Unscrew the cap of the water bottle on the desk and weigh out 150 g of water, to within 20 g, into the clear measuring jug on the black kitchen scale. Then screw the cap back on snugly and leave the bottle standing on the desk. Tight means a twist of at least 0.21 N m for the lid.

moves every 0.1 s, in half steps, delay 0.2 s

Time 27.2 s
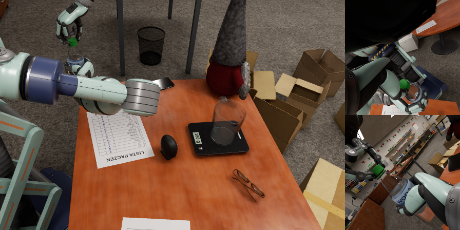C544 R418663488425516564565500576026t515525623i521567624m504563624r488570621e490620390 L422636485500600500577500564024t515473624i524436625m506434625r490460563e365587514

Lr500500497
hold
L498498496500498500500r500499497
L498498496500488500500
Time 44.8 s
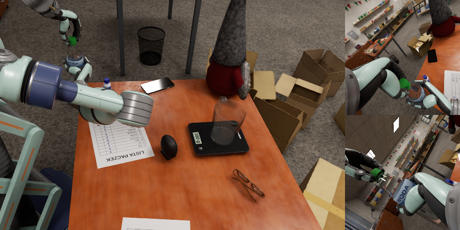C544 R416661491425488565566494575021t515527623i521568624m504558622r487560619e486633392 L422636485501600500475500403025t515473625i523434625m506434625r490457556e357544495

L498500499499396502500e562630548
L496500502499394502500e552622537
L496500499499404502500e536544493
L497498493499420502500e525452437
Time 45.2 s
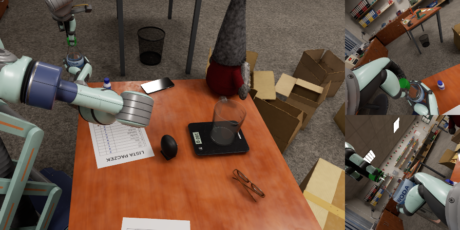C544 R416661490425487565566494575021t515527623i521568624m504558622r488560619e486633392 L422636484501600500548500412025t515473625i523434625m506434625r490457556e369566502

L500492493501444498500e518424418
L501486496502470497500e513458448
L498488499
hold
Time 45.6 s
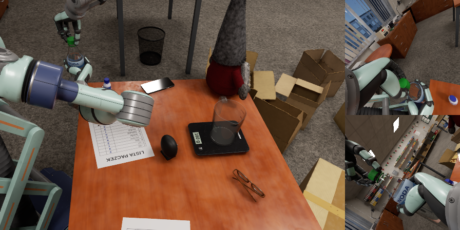C544 R417661490425487565566493575021t515527623i520568624m504558622r487561620e486633392 L423635484500600500585500448025t515473625i523434625m506434625r490457556e372554490

hold
L498498496
L497496493500500500500
L496494495
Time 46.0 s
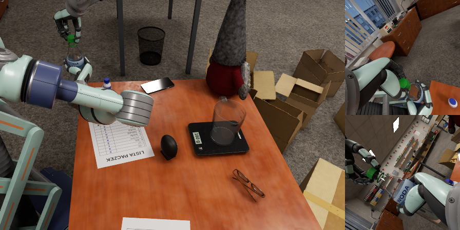C544 R417661491425487565566494575021t515527623i520568624m504558622r487561620e486633392 L423635485501600500586499449025t515473625i523434625m506434625r490457556e372553489

L496486499
L497476501e501516513
L498472499e502518516
R505494496 L498474499t501486496i499506499e503518514
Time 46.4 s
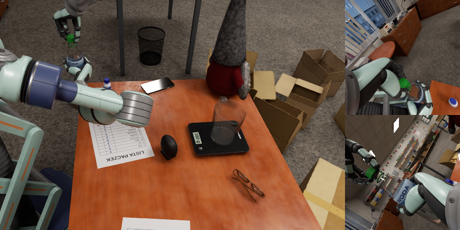C544 R416661490425487565566494575021t515527623i520567624m504558622r487561620e486633392 L422633485501600500586499449025t515473625i523434625m506434625r490457556e371553490

R523482491501504503500 L498480499e505516511
R548472486500508507500 L497488498
R574458479501512510500
R592450474501516513500e517456446
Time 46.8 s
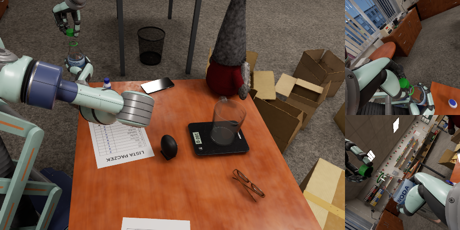C544 R419660490426486566567494574021t514527623i520567624m504558622r487561620e486632390 L423628485501600500586499449025t515473625i523433625m506434625r490457556e370553491

R598450472503516514500e513456444
R600454473502516516500e507462447
R602464474502518516500e504468450
R604472473502518516500e501472455
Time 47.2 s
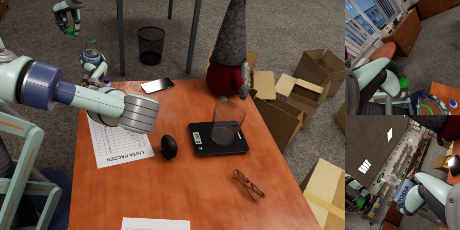C544 R440649485436478574575501566021t514527623i520567624m504558622r487561620e490622374 L423628485500600500586500449025t515473624i523433625m506434625r490457556e370553491

R605484472502518516500e498480463
R608486471502520516500e497482469
R607494473502520516500e497488479
R607496473503520517500e498490484
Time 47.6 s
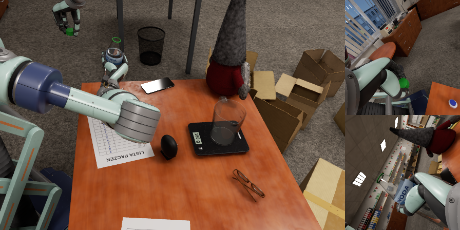C544 R463644480449470581583510556021t514527623i520567624m504558622r487561620e490616362 L423628485500600500586500449025t515473624i523433625m506434625r490457556e370553491

R607502473502518518500
R607504473501518517500 Lt500486496i499507498m501507498
R607508473501520517500
R607508473502520516500
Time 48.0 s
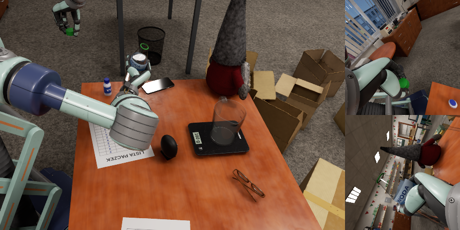C544 R486644475464463586587520545021t514527623i520567624m504558622r487561620e488614355 L422628485500600500586500449025t515473624i523433625m506434625r490457556e370553491

R606508474502520516500
R607510473501520517500e505502518
R604510473501518517500t505517496m501500500r500498499e508500524
R603510475502518518500
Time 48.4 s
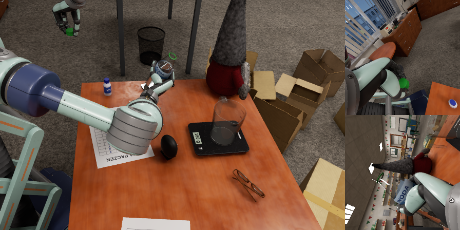C544 R510646470482459589590530532021t514527623i520567624m504558622r487561620e488613354 L423628485500600500586500449025t514473624i523434625m507433625r490457556e370553491

R606514474503520521500
R598518476505518525500
R585524477508514532500
R562524483513512535500
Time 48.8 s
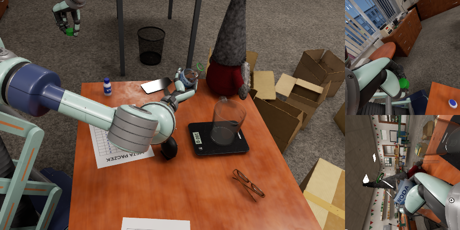C544 R534650465500455589588542521021t515527623i521568624m505559623r487560619e488613356 L423628485500600500586500449025t514473624i523434625m507433625r490457556e370553491

R538528489513508538500
R519528493514504536500
R505524496513502531500e505512532
R499520497511500527500e504510529 Lt502486496
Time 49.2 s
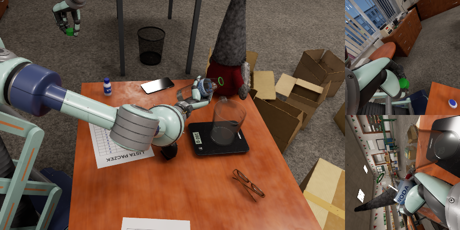C544 R546655462516450585578559520021t515527623i521568624m505559623r487560619e489615358 L423628485500600500586500449025t514473624i523434625m507433625r490457556e370553491

R498512499508500520500e504510527
R497508498506500513500e503512524
R497502498502500508500e505510525
hold
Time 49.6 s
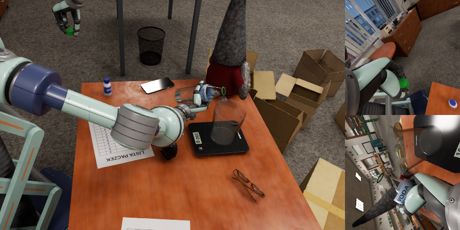C544 R548660462526447580565571526021t515527623i521568624m505559623r487560619e489617360 L423628485500600500586500449025t515473624i523434625m507433625r490457556e370553491

hold
R497494498500500500500
R497494498502500504500
R494496501507500514500
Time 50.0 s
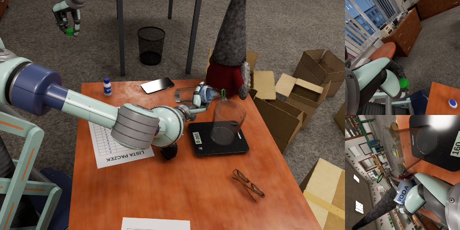C544 R548661462528447580563573526021t515527623i521568624m505559623r487560619e489616360 L423628485500600500586500449025t515473624i523434625m507433625r490457556e370553491

R491498503512500522500 Lt503486497m499508497
R488496504514500526500t503523493i500486497m500495500r500501502
R492492502513500528500
R494490501511500527500
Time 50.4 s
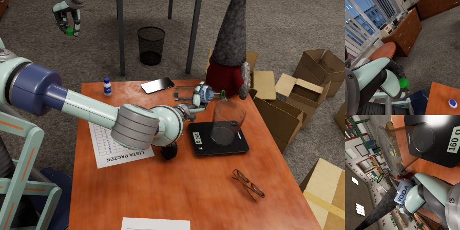C544 R548661462532446578557576530021t515527623i521568624m505559623r487560619e489617360 L423628485500600500586500449025t515473624i523434625m507433625r490457556e370553491

R496488499512500525500t503523493i499486497m500496498r501498500
R496486499512500525500
R497488498512500522500
R497490498
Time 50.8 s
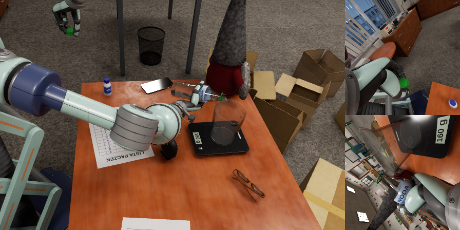C544 R547660462542446573543582537019t514528622i521567624m505557624r487563621e489616358 L423628485500600500586500449025t516473625i523434625m506434625r490457556e370553491

R497494498501500506500
Lt500486496
hold
hold
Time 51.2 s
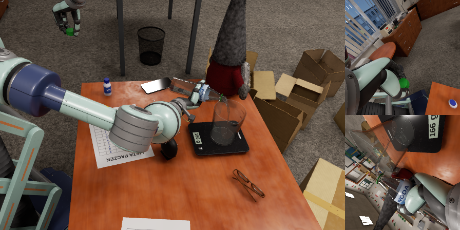C544 R547659462548446570534584541019t514528622i521567624m505557623r488563621e488615357 L423628485500600500586500449025t516473625i523434625m506434625r490457556e370553491

hold
hold
R498494496
hold
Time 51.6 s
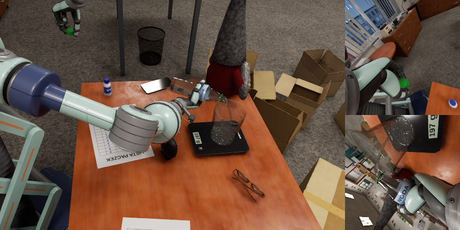C544 R547659462548447570534585541019t514528622i521567624m505557623r488563621e488615357 L423628485500600500586500449025t515473624i523434625m506434625r490457556e370553491

hold
hold
hold
hold
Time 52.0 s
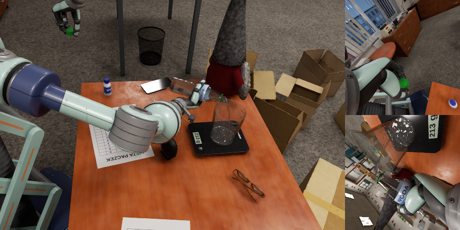C544 R547658462548447570534585541019t514528622i521567624m505557623r488562621e488615356 L423628485500600500586500449025t515473624i523434625m506434625r490457556e370553491

hold
hold
hold
hold
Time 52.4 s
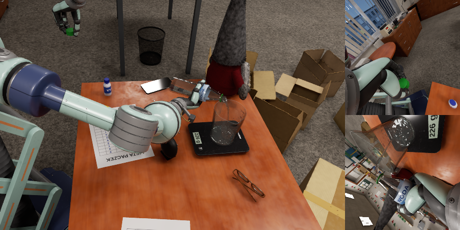C544 R547658462548447570534585541019t514528622i521567624m505557623r488562621e488615356 L423628485500600500586500449025t515473624i523434625m506434625r490457556e370553491

hold
hold
hold
hold
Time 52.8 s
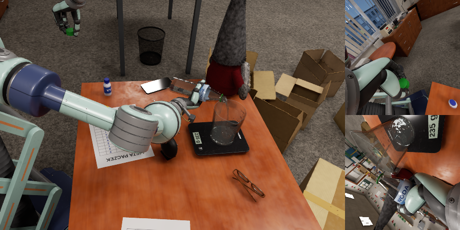C544 R547658462548447570534585541019t514528622i521567624m505557623r488562621e488615356 L423628485500600500586500449025t515473624i523434625m506434625r490457556e370553491

hold
hold
hold
hold
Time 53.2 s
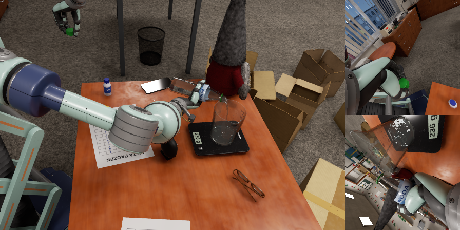C544 R547658462548447570534585541019t514528622i521567624m505557623r488562621e488615356 L423628485500600500586500449025t515473624i523434625m506434625r490457556e370553491

hold
hold
hold
hold
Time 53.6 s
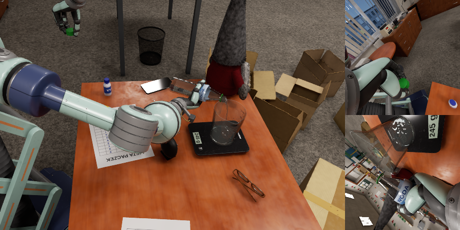C544 R547658462548447570534585541019t514528622i521567624m505557623r488562621e488615356 L423628485500600500586500449025t515473624i523434625m506434625r490457556e370553491

hold
R498494499504500505500
R498490499505500511500
hold
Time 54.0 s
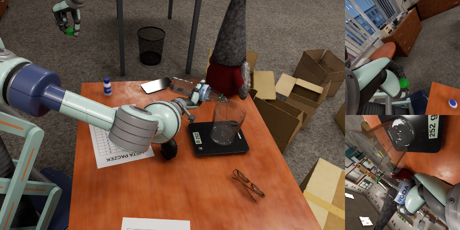C544 R547658462548447570534585541019t514528622i521567624m505557623r488562621e488615356 L423628485500600500586500449025t515473624i523434625m506434625r490457556e370553491

R497494498502500504500
hold
hold
hold
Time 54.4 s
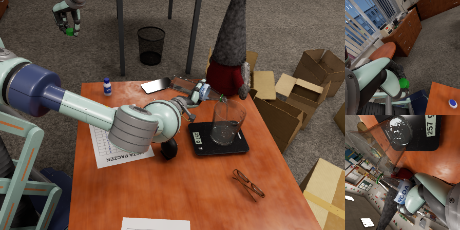C544 R547658462550447568530585543019t514528622i521567624m505557623r488562621e488614356 L422628485500600500586500449025t515473624i523434625m506434625r490457556e370553491

hold
hold
hold
hold
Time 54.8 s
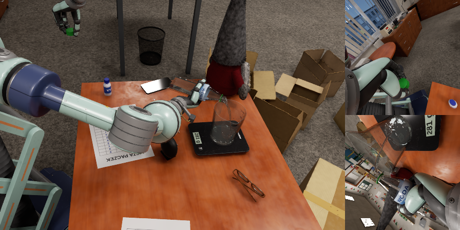C544 R547658462550447568530585544019t514528622i521567624m505557623r488562621e488614356 L423628485500600500586500449025t515473624i523434625m506434625r490457556e370553491

hold
Lt500486496m501507497
hold
hold
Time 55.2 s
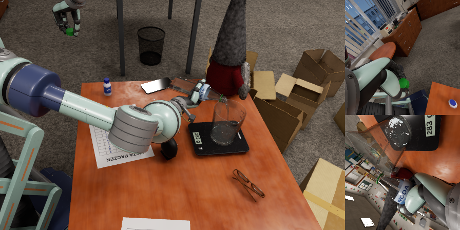C544 R547658462550447568530585544019t514528622i521567624m505557623r488562621e488614356 L423628485500600500586500449025t515473624i523434625m506434625r490457556e370553491

hold
hold
hold
hold
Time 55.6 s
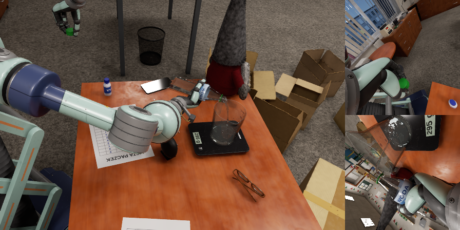C544 R547658462550447568530585544019t514528622i521567624m505557623r488562621e488614356 L423628485500600500586500449025t514473624i523434625m507434625r490457556e370553491

Rr500497499
hold
hold
hold
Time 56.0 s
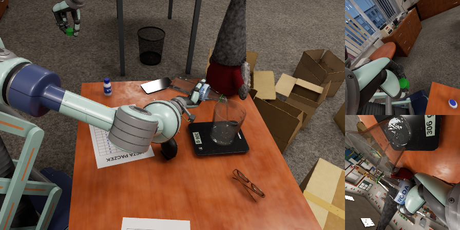C544 R547658462550447568530585544019t514528622i521567624m505557623r488562621e488614356 L423628485500600500586500449025t514473624i523434625m507434625r490457556e370553491

hold
hold
R499502497492500487500
R499508497486500474500
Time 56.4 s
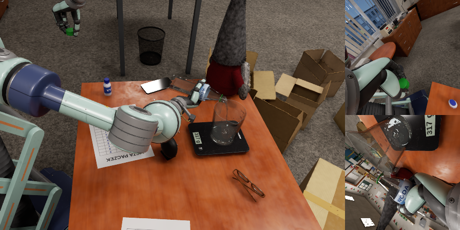C544 R547658462550447568530585544019t514528622i521567624m505557623r488562621e488614356 L423628485500600500586500449025t514473624i523434625m507434625r490457556e370553491

R499510497483500467500e508516539 Lt502486497
R499508497483500467500e508514539
R502500497483500467500
R502500497484500470500
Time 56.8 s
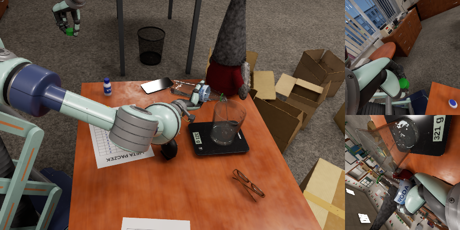C544 R547660462542446573543582537019t514528622i521567624m505557623r488562621e489616358 L422628485500600500586500449025t514473624i523434625m507434625r490457556e370553491

R503496495491500482500
hold
hold
hold
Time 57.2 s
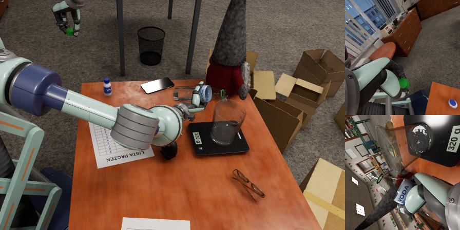C544 R548660462530446578560575529019t513528622i521567624m505557623r488562621e489617360 L423628485500600500586500449025t515473625i523434625m507434625r490457556e370553491

hold
hold
hold
hold
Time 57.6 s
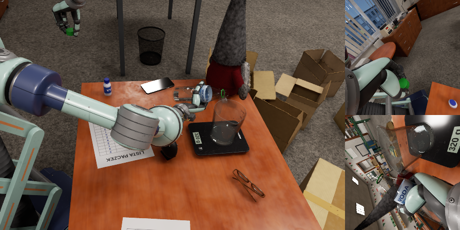C544 R548660462530446578559575529019t513528622i521567624m505557623r488562621e489617360 L422628485500600500586500449025t515473625i523434625m507434625r490457556e370553491

Lt503486496
hold
hold
hold
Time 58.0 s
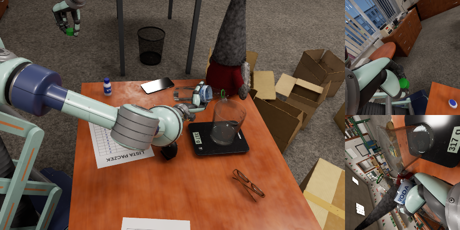C544 R548660462531446578559575529019t513528622i521567624m505557623r488562621e489617360 L423628485500600500586500449025t516473624i523434625m507434625r490457556e370553491

hold
hold
hold
hold
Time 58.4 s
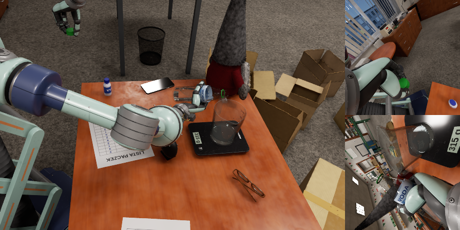C544 R548660462531446578559575529019t513528622i521567624m505557623r488562621e489617360 L423628485500600500586500449025t516473624i523434625m507434625r490457556e370553491

Lt500486496m499506498
hold
hold
hold
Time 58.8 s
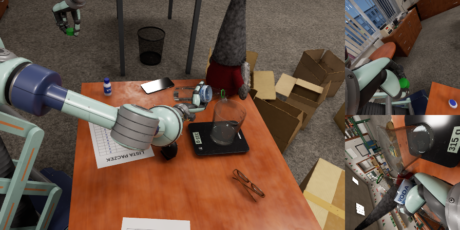C544 R548660462531446578559575529019t513528622i521567624m505557623r488562621e489617360 L423628485500600500586500449025t516473624i523434625m506434625r490457556e370553491

hold
hold
hold
hold
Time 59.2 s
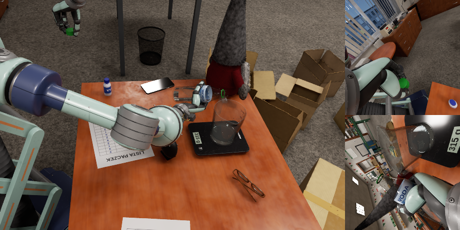C544 R548660462531446578559575529019t513528622i521567624m505557623r488562621e489617360 L423628485500600500586500449025t515473624i523434625m506434625r490457556e370553491

hold
hold
hold
hold
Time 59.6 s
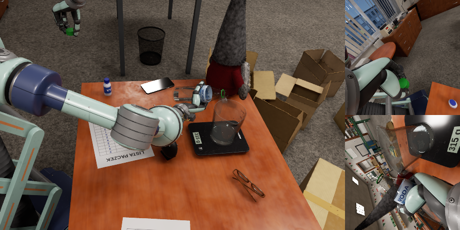C544 R548660462531446578559575529019t513528622i521567624m505557623r488562621e489617360 L423628485500600500586500449025t515473624i523434625m506434625r490457556e370553491

R497490498497500493500
R497484498491500484500
R497476498488500475500
R495470497484500470500
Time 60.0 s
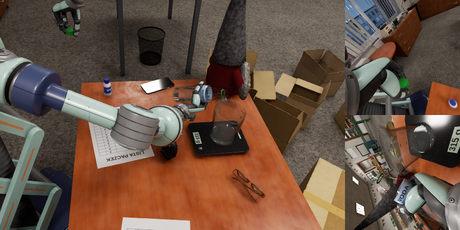C544 R547660462529446579562573528019t513528622i521567624m505557623r488562621e489616359 L423628485500600500586500449025t515473624i523434625m506434625r490457556e370553491

R491468496483498467500
R483468496484498466500
R470470494486496464500
R453474491486494467500
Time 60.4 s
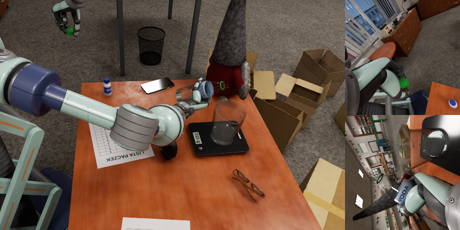C544 R546655462519450584575563521019t513528622i521567624m505557623r488562621e489615358 L423628485500600500586500449025t515473624i523434625m506434625r490457556e370553491

R429486484490490472500e499494494
R406496478494486477500
R393502479498484482500
R389506483498482484500
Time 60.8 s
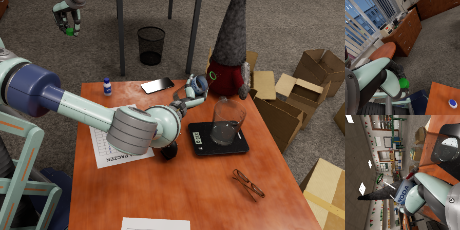C544 R534651460501456590588543520019t513528622i521567624m505557623r488562621e487612351 L423628485500600500586500449025t515473624i523434625m506434625r490457556e370553491

R391504494498482484500
R392504503498482484500
R390504513498480484500
R391506519498480484500e510520536
